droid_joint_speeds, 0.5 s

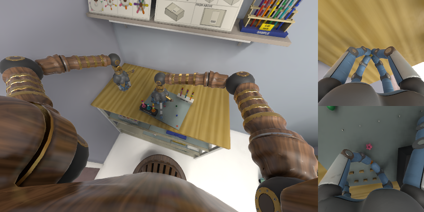R joints 11 78 -106 90 77 -74 -22, 611 107 856, 0 0 -100, -26 97 0, 6, tips 0 -13 163, 140 0 162, 0 13 163, -141 0 162. L joints 61 89 -112 93 87 -68 122, 684 440 900, 0 0 -100, -3 -100 0, 8, tips 0 13 177, 13 0 177, 0 -14 178, -14 0 178. Torso joints 388. Base. Camera 107 17 1618, 53 10 -84, 19 -98 0

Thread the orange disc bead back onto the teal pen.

[0.02, 0.13, 0.11, 0.14, 0.11, -0.12, 0.03, 1.00, 0.000, 0.000, 0.000, -0.011, 0.000, 0.009, 0.000, 0.000, 0.000, 0.014, 0.000, 0.009, 0.00, 0.00, 0.00, 0.00, 0.00, 0.00, 0.00, 1.00, 0.000, 0.000, 0.000, 0.000, 0.000, 0.000, 0.000, 0.000, 0.000, 0.000, 0.000, 0.000, 0.000, 0.000, 0.000, 0.000]
